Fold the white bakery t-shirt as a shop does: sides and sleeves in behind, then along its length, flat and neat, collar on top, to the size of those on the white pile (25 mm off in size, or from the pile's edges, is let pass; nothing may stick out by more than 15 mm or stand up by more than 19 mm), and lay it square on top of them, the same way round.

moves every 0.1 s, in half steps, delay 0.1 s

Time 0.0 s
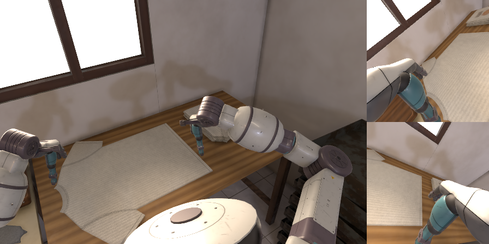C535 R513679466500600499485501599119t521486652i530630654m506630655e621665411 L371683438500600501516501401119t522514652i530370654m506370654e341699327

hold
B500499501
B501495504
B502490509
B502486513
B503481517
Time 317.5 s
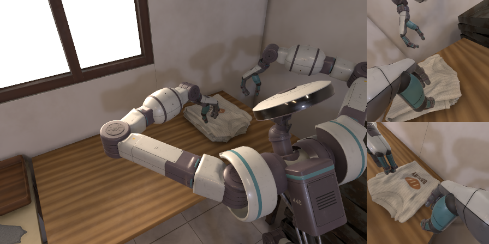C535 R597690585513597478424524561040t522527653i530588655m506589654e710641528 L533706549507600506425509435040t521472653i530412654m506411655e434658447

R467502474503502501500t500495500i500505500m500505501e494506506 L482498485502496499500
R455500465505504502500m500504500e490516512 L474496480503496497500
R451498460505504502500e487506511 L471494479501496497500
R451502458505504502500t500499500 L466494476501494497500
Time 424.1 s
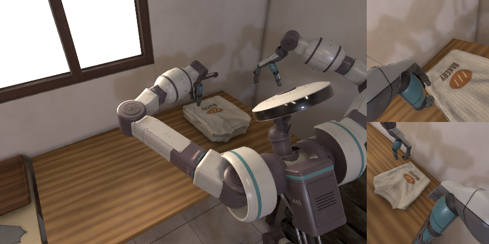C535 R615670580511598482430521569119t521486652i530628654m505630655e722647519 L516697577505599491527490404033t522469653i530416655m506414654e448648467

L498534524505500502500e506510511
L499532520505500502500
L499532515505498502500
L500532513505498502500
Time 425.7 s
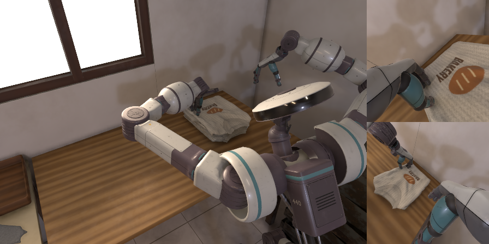C535 R615670580511598482430521569119t521486652i530628654m505630655e722647519 L515717585500600500529500404035t521470653i530414655m506414654e449657471

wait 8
L500502500
L497502499
L497502499
L497502497
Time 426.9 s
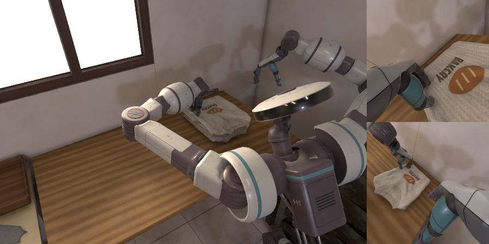C535 R615670580511598481430521569119t521486652i530628654m505630655e722647519 L515717585500600500529500404035t521470653i530414655m506414654e449657470

L495504498
L492502496
L492502496
L492502496
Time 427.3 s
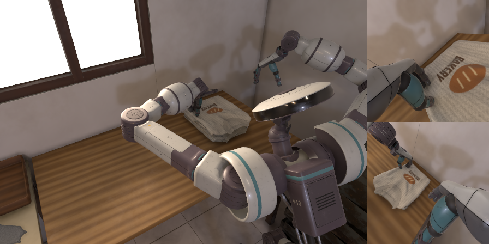C535 R615670580511598481430521569119t521486652i530628654m505630655e722647519 L514717584500600500529500404035t521470653i530414655m506414654e447658469

L494502496
L494500496
hold
hold
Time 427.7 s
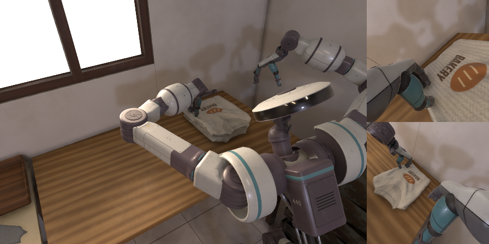C535 R615670580511598481430521569119t521486652i530628654m505630655e722647519 L513718583500600500529500404035t521470653i530414655m506414654e447658468

hold
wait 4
L498494501
L498486501
L500482500497502499500
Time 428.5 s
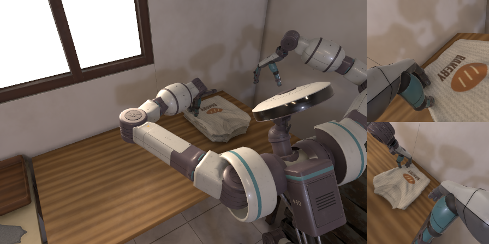C535 R615670580511598481430521569119t521486652i530628654m505630655e722647519 L512716583501600500529500404035t521470653i530414655m506414654e447657468

L500482500
L500488500
hold
hold
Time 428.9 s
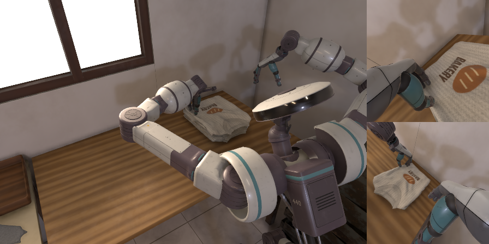C535 R615670580511598482430521569119t521486652i530628654m505630655e722647519 L512714583501600499529498404035t521470653i530414655m506414654e447656468

hold
L500490500t500502500i500498500m500498500
L499480498497500499500t500506500i500495500m500494500
L499472498t500509500i500491500m500491500e502484499
L499472498497500497500t500511500i500490500m500489500e501482497
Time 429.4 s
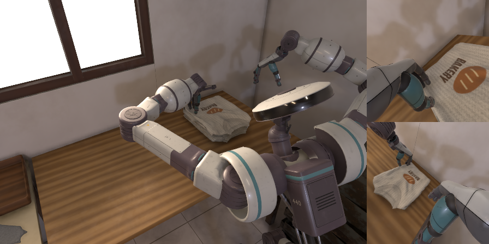C535 R615670580511598481430521569119t521486652i530628654m505630655e722647519 L512710583502600498529497404045t521475653i530409655m506409654e447654468

L499472496t500511500i500489500m500489500e501482497
L498472494497500499500t500511500i500489500m500489500
L497470492496502499500t500512500i500489500m500489500
L499466492495502498500t500512500i500489500m500489500
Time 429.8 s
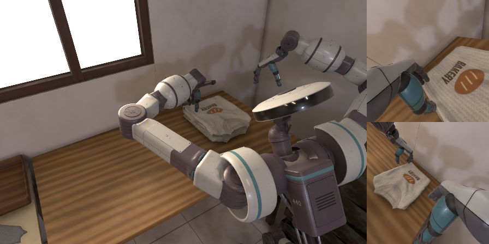C535 R615670580511598481430521569119t521486652i530628654m505630655e722647519 L512705582503600496528495404068t521486653i530397655m506397654e447652467

L498468488497500497500t500512500i500489500m500489500
L498468484497500497500t500511500i500489500m500489500
L499466481t500511500i500489500m500489500
L499464479496500499500t500511499m500489500e495480487
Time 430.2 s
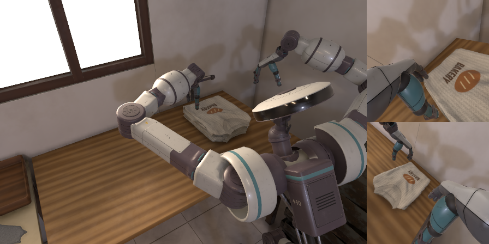C535 R615670580511598481430521569119t521486652i530628654m505630655e722647519 L512696578505600493528492404101t521503654i530381655m506381655e446649465

L499466473495500498500t500511498i500493500m500489500e495478485
L498466467495502498500i500494499m500492500e491484482
L499466462497502497500i500494499e487486475
L499466458497500497500i500497499e486486473
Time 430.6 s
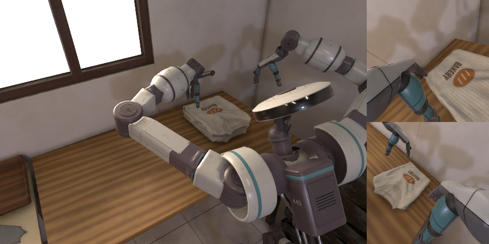C535 R615670580511598481430521569119t521486652i530628654m505630655e722647519 L512690572506599491527489404119t521513652i530374655m506371655e445646462

L499470451495500498500e485486471
L499468449495500498500e485486469
L501470444495502498500e484488468
L501472438e482488462
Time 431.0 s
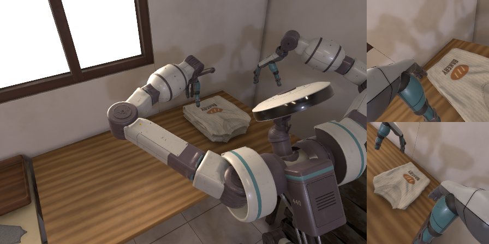C535 R615670580511598481430521569119t521486652i530628654m505630655e722647519 L512682560508599488526486404119t521513652i530371654m506370655e440642454

L500472436496500499500e481488460
L501474434495500498500e483486459
L503476431495500498500
L502478429495500498500
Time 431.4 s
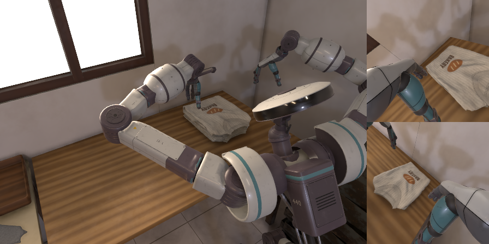C535 R615670580511598481430521569119t521486652i530628654m505630655e722647519 L512677547509599486526484405119t521513652i530371654m506370655e437640447

R500500500502500499500 L500480430
L503480431495502498500
L503482433e488492460
L502484435e489490459
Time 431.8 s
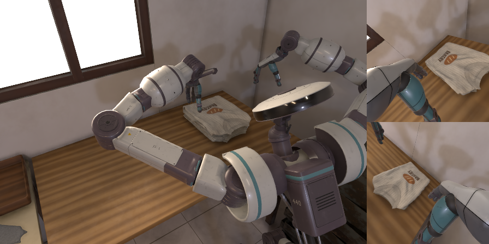C535 R615670580511598482430520569119t521486652i530628654m505630655e722647519 L513672529510598484525482405119t521513652i530371654m506370655e432639435

L503486437496500499500e488494460
L502488446
L501492468497500499500
hold
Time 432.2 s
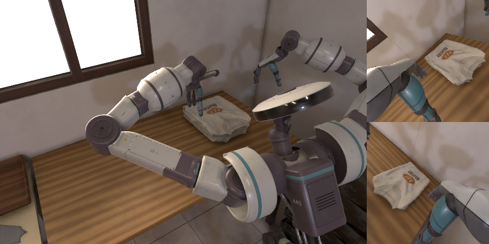C535 R615670579511598482430520569119t521486652i530628654m505630655e722647519 L513670518511598483525481405119t521513652i530371654m506370655e430638427

hold
hold
hold
hold
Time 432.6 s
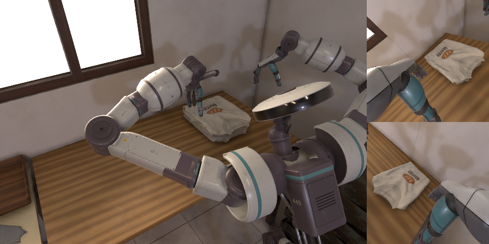C535 R615670580511598482430520569119t521486652i530628654m505630655e722647519 L513670518511598482525480405119t521513652i530371654m506370655e430638428

hold
hold
hold
hold
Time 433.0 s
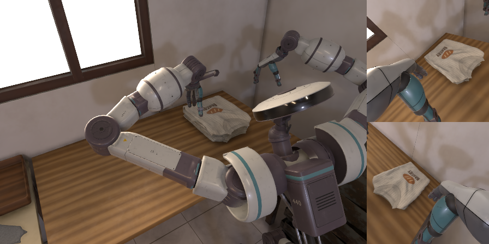C535 R615670580511598482430520569119t521486652i530628654m505630655e722647519 L513670518511598482525480405119t521513652i530371654m506370655e430638428

hold
hold
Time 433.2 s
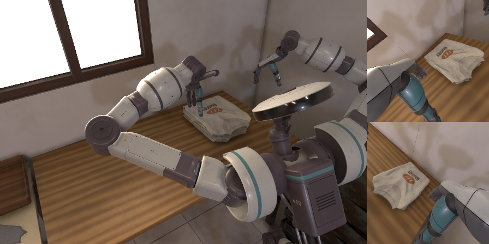C535 R615670580511598482430520569119t521486652i530628654m505630655e722647519 L513670518511598482525480405119t521513652i530371654m506370655e430638428

hold
hold
hold
hold
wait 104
done
